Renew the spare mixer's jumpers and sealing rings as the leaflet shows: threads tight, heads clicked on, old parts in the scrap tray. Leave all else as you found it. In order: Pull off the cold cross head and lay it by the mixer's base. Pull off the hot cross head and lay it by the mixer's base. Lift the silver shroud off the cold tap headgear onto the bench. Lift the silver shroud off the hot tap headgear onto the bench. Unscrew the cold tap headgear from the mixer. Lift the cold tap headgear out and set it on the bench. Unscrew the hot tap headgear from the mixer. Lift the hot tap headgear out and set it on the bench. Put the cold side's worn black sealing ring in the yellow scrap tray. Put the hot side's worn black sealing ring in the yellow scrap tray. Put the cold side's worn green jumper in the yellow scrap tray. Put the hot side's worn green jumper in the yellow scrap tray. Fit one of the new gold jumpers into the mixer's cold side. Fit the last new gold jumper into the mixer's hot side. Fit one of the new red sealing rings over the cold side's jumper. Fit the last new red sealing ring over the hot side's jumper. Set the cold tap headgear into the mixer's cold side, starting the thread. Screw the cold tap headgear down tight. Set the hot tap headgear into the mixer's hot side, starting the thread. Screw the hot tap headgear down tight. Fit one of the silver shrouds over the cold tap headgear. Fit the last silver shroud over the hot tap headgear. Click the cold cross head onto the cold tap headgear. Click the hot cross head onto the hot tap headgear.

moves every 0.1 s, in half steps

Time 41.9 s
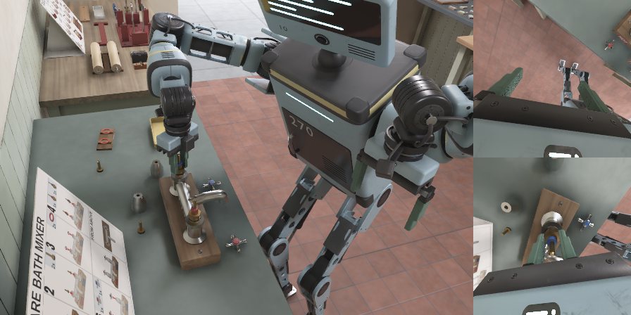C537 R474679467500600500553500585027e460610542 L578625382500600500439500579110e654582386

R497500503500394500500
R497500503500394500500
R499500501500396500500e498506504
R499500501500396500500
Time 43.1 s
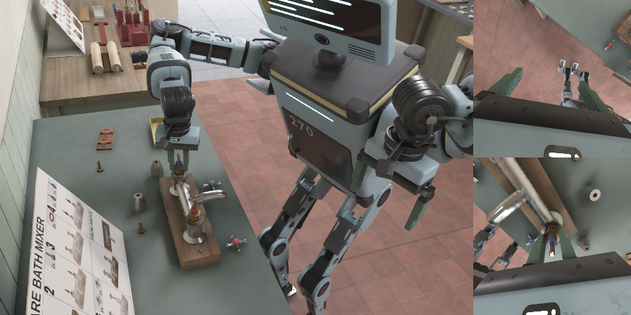C537 R474679468500600500400500504027e459615543 L578625382500600500439500579110e654582386

hold
R497500500499500499513
hold
R500500500500502500500
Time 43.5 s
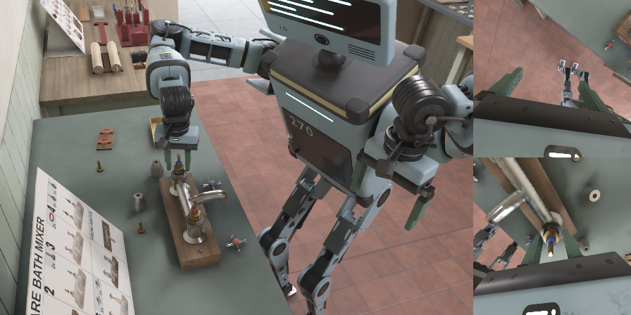C537 R473679468500600500400500504040e459615543 L578625382500600500439500579110e654582386

hold
R501498499500508500500
R500498500500544500500
R500500500500582500500e501490499
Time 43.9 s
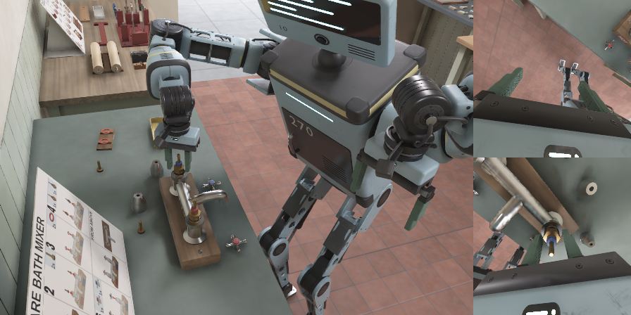C537 R474679468500600500404500527040e459615543 L578625382500600500439500579110e654582386

R500500500500600500500
R500500500500604500500
R500500500500604500500e500490500
R500500500500604500500
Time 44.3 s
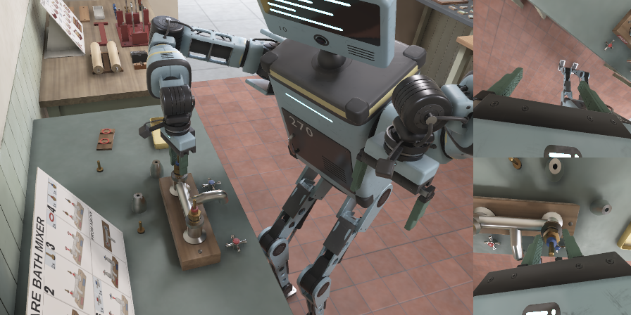C537 R474679468500600500451500587040e459613543 L578625382500600500439500579110e654582386

R500500500500604500500
R500502500500604500500e503490497
R500500500500602500500
R500498500500604500500
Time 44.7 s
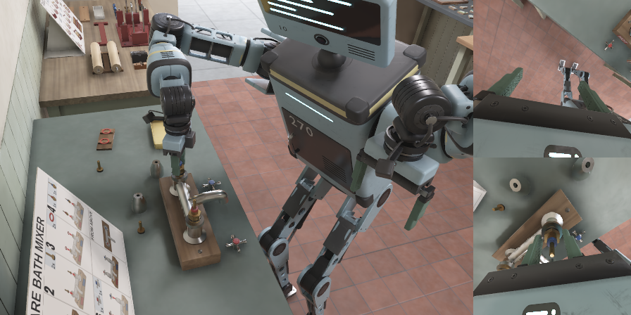C537 R474679468500600500528500596040e460611542 L578625382500600500439500579110e654582386

R500500500500604500500e503488500
R500500500500602500500
R500500500500602500500
R500500500500604500500e503488500
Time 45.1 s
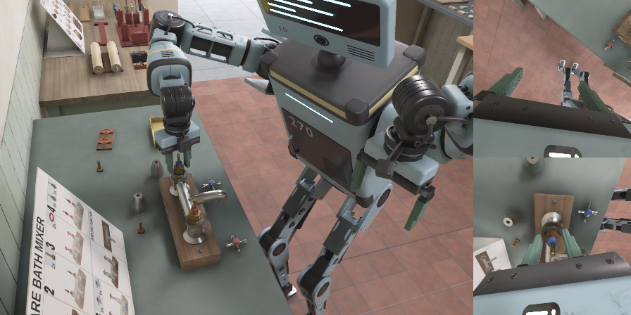C537 R474679468500600500588500548040e460609542 L578625382500600500439500579110e654582386

R500500500500604500500
R501500499500604500500
R500500500500604500500e503490497
R500500500500602500500
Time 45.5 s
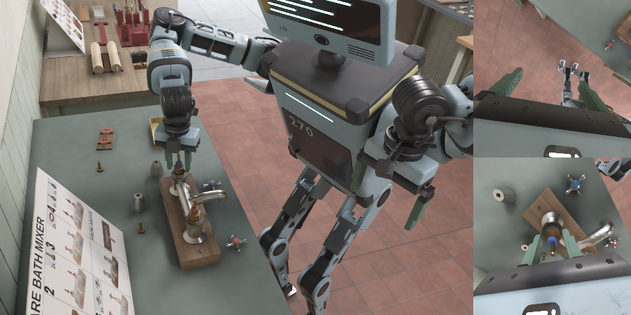C537 R474679468500600500596500472040e461607542 L578625382500600500439500579110e654582386

R500500500500604500500e504484502
R500502500500604500500
R500500500500604500500
R500500500500604500500e506484495
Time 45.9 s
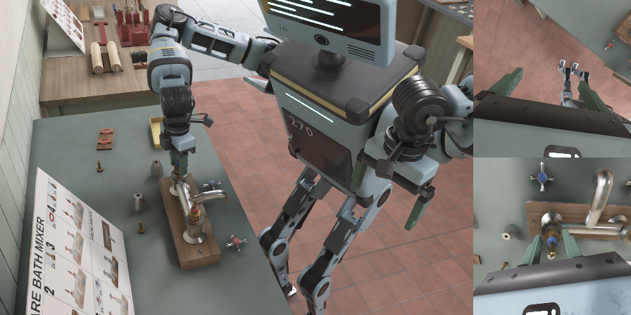C537 R474679468500600500547500412040e461604541 L578625382500600500439500579110e654582386

R500500500500604500500
R500498500500604500500
R501500501500604500500
R501500501500598500500e509478495
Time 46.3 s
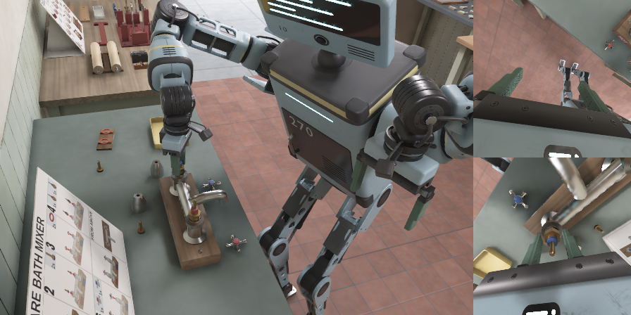C537 R474679468500600500471500404040e463601541 L578625382500600500439500579110e654582386

R500500500501570499500
R500498497500540500500
R500500500500518500500
hold
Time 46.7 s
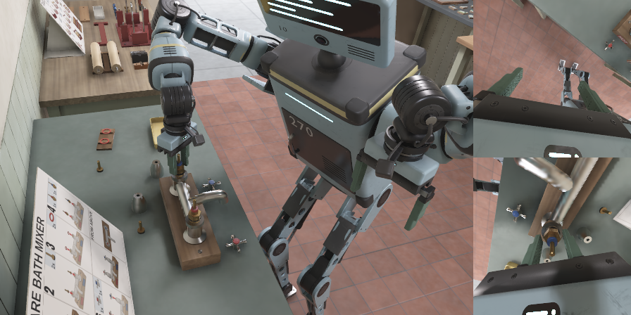C537 R474679468500600500446500416040e464598540 L578625382500600500439500579110e654582386

R500500500
R500500500500498500460
hold
R500500500500500500500
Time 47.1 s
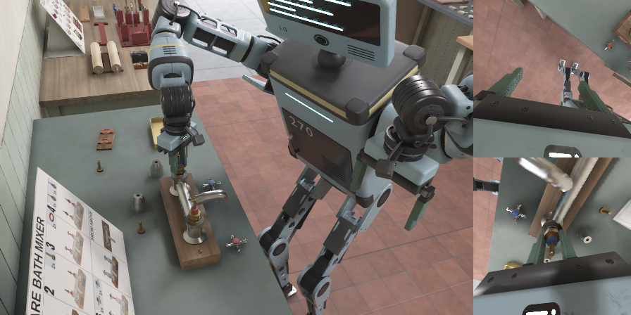C537 R474679468500600500446500416028e464598540 L578625382500600500439500579110e654582386

hold
R500500500500492500500
R500500500500456500500
R500500500500416500500
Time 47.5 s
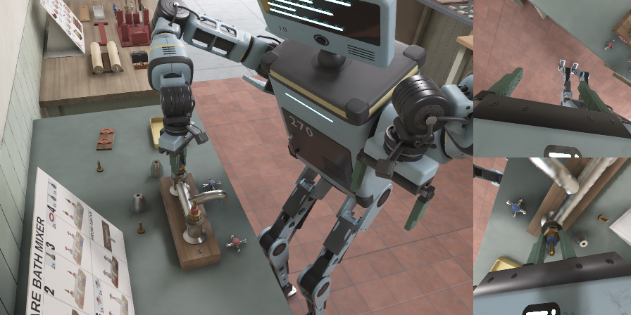C537 R474679468500600500467500406027e463599540 L578625382500600500439500579110e654582386

R501500501500398500500
R501500501500394500500e494516502
R501500501500396500500
R501500501500394500500e497508503
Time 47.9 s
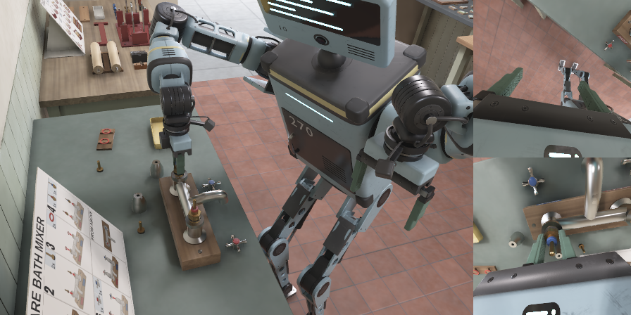C537 R474679468500600500544500410027e462603541 L578625382500600500439500579110e654582386

R501500501500392500500
R501500501500394500500
R501500501500396500500
R500500503500394500500e497510503
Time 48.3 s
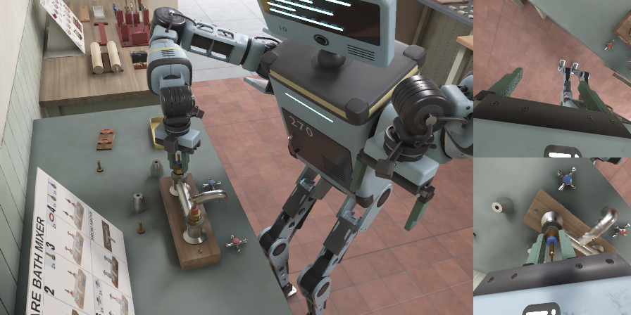C537 R474679467500600500596500470027e461606541 L578625382500600500439500579110e654582386

R500500503500394500500
R500500503500394500500
R500500503500394500500e497510505
R500500503500394500500
